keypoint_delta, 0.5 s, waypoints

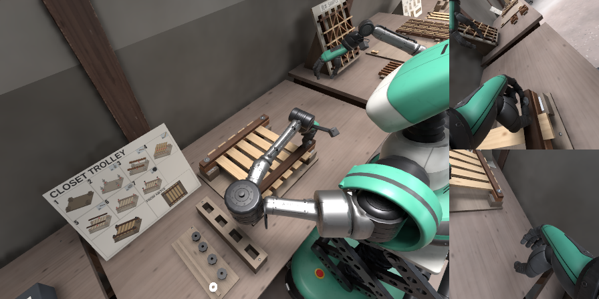R 411 542 918, 0 100 0, -98 0 19, 42, tips 15 18 124, 22 76 126, 4 75 125, -13 76 122, -28 78 110. L 274 654 610, 0 100 0, -60 0 -80, 10, tips 17 -29 106, 18 -63 108, 7 -44 68, -10 -41 60, -21 -41 54. Base. Camera 758, -7 73 68, 99 10 0

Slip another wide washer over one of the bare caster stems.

R500500500504500499495500501t500499500i500501500m500500500l500500500 L500500500497501497502501504t500504501i500497500m500500499r500500499l500500500 B500500500
